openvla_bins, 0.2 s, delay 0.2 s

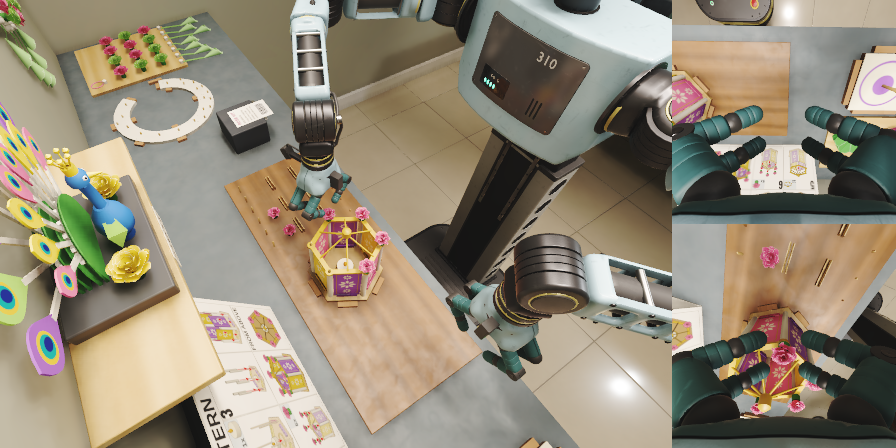R -30 -35 781, 2 60 80, 62 -64 46, 29, tips 19 -22 109, 19 23 109, -19 23 109, -19 -22 109. L 227 177 578, 0 56 83, 53 70 -47, 36, tips 19 26 110, 19 -26 111, -19 -26 110, -19 26 110. Base. Camera 789, 0 -56 -83

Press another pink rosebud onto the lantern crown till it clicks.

128 129 128 130 128 128 34 128 130 128 128 126 128 128 126 128 128 130 128 128 128 128 128 128 128 82 128 128 128 128 128 128 128 128 128 128 128 128 128 128 128
